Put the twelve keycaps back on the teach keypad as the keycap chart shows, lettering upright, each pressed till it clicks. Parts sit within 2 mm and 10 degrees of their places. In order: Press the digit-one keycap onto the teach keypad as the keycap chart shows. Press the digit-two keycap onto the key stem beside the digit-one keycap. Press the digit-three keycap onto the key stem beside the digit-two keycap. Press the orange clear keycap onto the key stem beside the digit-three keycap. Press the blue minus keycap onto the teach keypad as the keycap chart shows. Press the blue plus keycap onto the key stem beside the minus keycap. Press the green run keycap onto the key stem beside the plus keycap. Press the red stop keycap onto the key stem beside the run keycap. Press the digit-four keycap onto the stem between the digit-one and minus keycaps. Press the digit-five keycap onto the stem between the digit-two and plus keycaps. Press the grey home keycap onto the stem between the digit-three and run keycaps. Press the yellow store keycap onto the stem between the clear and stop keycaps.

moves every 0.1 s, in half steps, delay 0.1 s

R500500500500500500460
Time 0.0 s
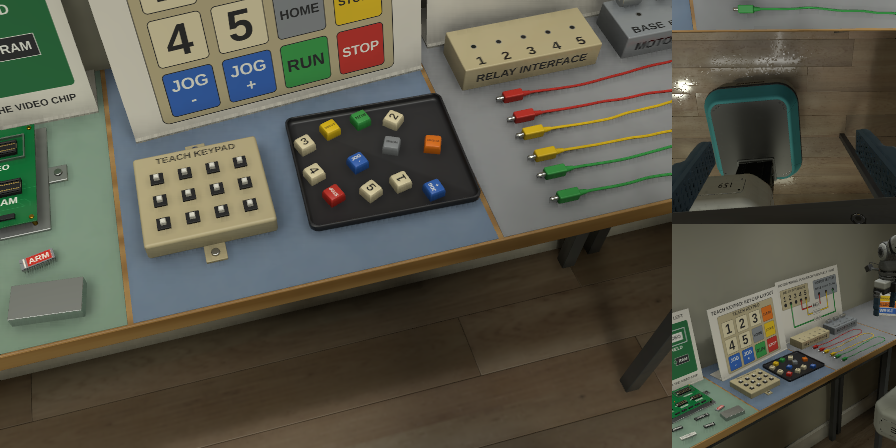C555 R585612352500600500595500532110e568511270

R491504504500494500460
R478512509500486500460
R456524519500472500460
R434536528500456500460
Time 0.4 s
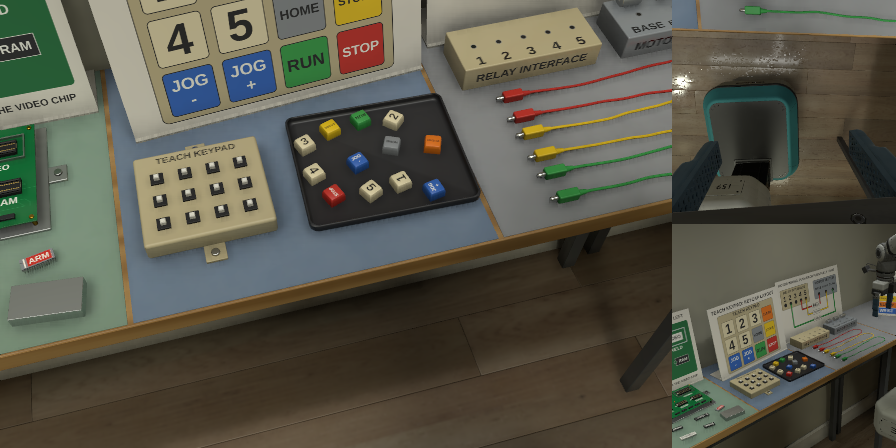C555 R580614354500600500591500541090e568511272

R413546536500442500460
R402554541500436500460
R398556545501432502460
R396558546501430502466
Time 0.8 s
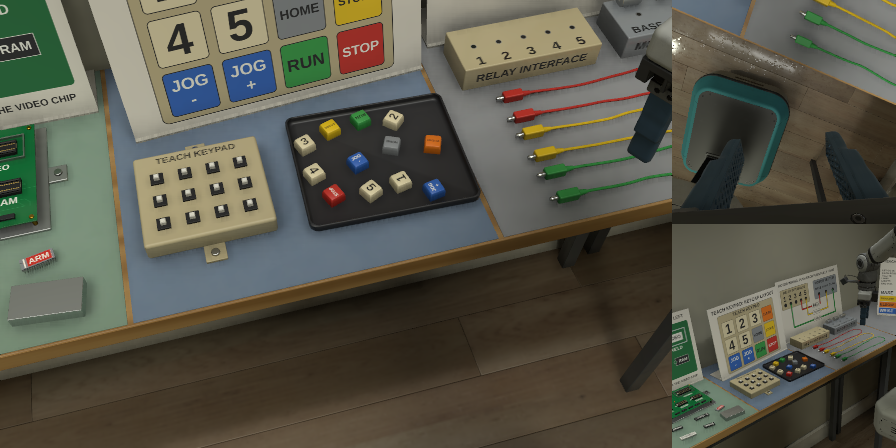C555 R562625362501600499566500575054e566513285

R393558545501430502500
R393558545501430502500
R393558545501430502500
R396560546501430502500
